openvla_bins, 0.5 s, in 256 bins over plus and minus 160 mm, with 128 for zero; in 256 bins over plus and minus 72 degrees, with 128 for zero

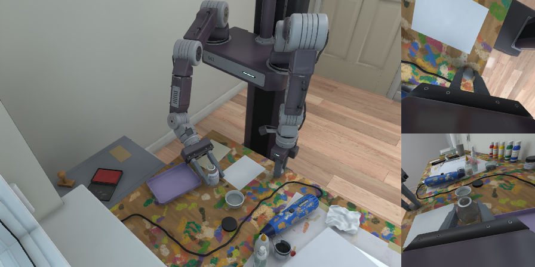R 49 159 1005, 51 81 -30, -84 39 -38, 50. L 292 138 1045, 5 75 66, 61 -54 57, 27. Camera 817, -5 -76 -65

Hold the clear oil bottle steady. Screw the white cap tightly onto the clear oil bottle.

128 128 128 128 128 128 102 119 120 120 128 127 126 41
